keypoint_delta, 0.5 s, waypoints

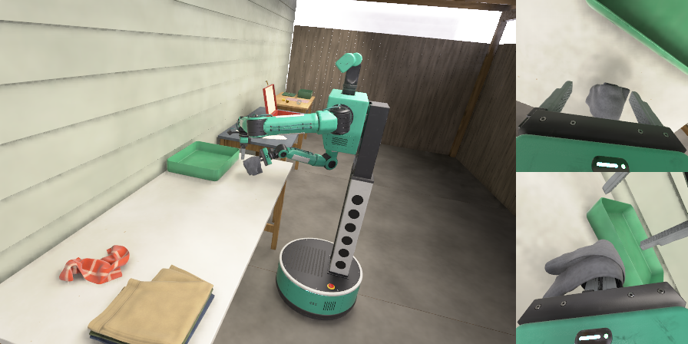R 33 736 1834, -90 43 -8, -42 -79 44, 4. L -32 676 1802, 1 100 0, -8 0 100, 100. Base. Camera 845, 4 40 92, 100 -10 0

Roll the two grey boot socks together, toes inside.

R498493511500502508503505491 L497493500
